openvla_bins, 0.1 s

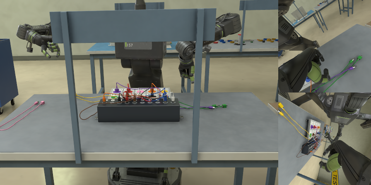R -433 -186 1446, 41 71 -57, 89 -17 42, 13, tips 15 27 124, 15 66 125, 6 43 74, -10 40 66, -22 39 59. L 266 -49 1428, 20 94 26, -8 28 -95, 16, tips 17 -24 107, 17 -68 108, 6 -44 74, -10 -40 66, -22 -39 60. Base. Camera 530, -2 -95 -31

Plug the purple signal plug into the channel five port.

128 128 128 128 128 128 34 128 128 128 128 128 128 128 128 128 128 128 128 128 128 128 139 145 129 128 135 113 34 128 126 128 128 128 128 128 128 128 128 128 128 128 128 128 128 128 128
